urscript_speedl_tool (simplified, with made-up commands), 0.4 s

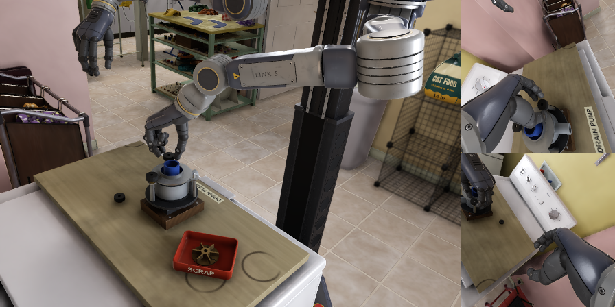R -313 294 923, 0 100 0, -30 0 -96, 46, tips 15 17 124, 23 77 125, 6 77 125, -10 40 66, -22 39 59. L -112 419 727, 0 100 -1, 92 0 -38, 27, tips 15 -26 124, 24 -68 126, 6 -69 125, -10 -40 63, -21 -39 59. Base. Camera 567, 4 49 87, 100 -7 0

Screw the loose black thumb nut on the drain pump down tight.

right: speedl(in_tool([-0.001, 0.000, 0.000, 0.00, 0.00, 0.00]), a=5)
right: rq_move(133)
right: set_thumb([0.000, 0.000, 0.000])
right: set_index([0.000, 0.000, 0.000])
right: set_middle([0.000, 0.000, 0.000])
right: set_ring([0.000, 0.000, 0.000])
right: set_little([0.000, 0.000, 0.000])
left: speedl(in_tool([0.003, -0.001, 0.003, 0.00, 0.00, -1.34]), a=5)
left: rq_move(181)
left: set_thumb([0.000, 0.000, 0.000])
left: set_index([0.000, 0.000, 0.000])
left: set_middle([0.000, 0.000, 0.000])
left: set_ring([0.000, 0.000, 0.006])
left: set_little([-0.001, -0.001, 0.003])
set_base([0.000, 0.000, 0.000])
